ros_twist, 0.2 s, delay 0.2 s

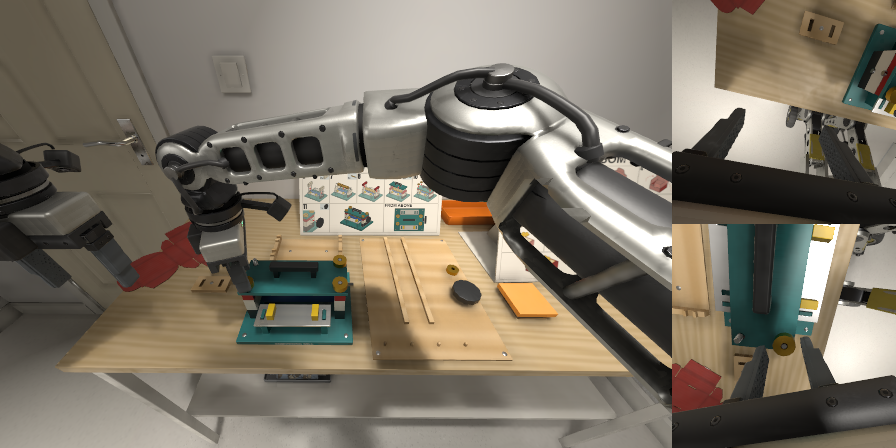R 384 162 129, 0 0 -100, -94 -33 0, 38. L 328 335 191, 0 0 -100, 1 -100 0, 87. Base. Head 0 37. Camera 127 0 435, 80 0 -61, 0 -100 0

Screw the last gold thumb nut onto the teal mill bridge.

right_twist: {linear: {x: 0.031, y: -0.117, z: 0.067}, angular: {x: 0.00, y: 0.00, z: 0.52}}
right_gripper: {position: 0.045}
left_twist: {linear: {x: 0.000, y: 0.000, z: 0.000}, angular: {x: 0.00, y: 0.00, z: 0.00}}
left_gripper: {position: 0.087}
cmd_vel: {linear: {x: 0.000, y: 0.000}, angular: {z: 0.00}}
head: {pan: 0.00, tilt: 0.00}
